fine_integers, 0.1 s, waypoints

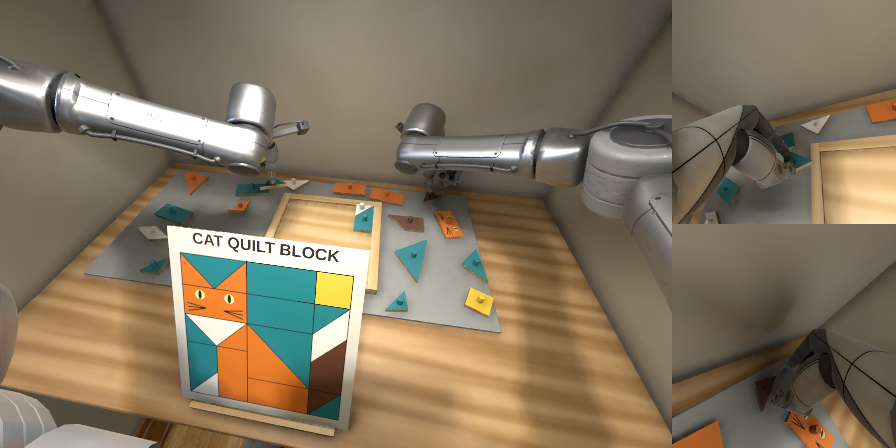R 788 -168 61, 0 0 -100, 50 -87 0, 10, tips 15 32 134, 16 70 136, 7 47 80, -11 43 71. L 667 261 137, -1 -1 -100, -87 -48 1, 1, tips 16 -37 134, 18 -60 136, 7 -49 67, -11 -46 60. Base. Camera 137 14 541, 69 11 -71, 16 -99 0
78837,-16843,6145,-30326,-8121,1,1044,1550,3195,13410,1636,7020,13558,690,4698,7980,-1075,4343,7100,66656,26077,13688,26955,-15882,-51,131,1634,-3704,13400,1810,-6045,13589,731,-4865,6743,-1065,-4618,6013,0,0,0

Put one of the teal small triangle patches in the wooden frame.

78794,-16766,6200,-30333,-8095,-12,1051,1530,3189,13410,1619,6987,13549,679,4719,7913,-1079,4402,7082,69445,22196,8355,29513,-10816,-63,0,1702,-4485,13144,1870,-5248,13243,723,-4825,6821,-1063,-4599,6032,-4,-1,5
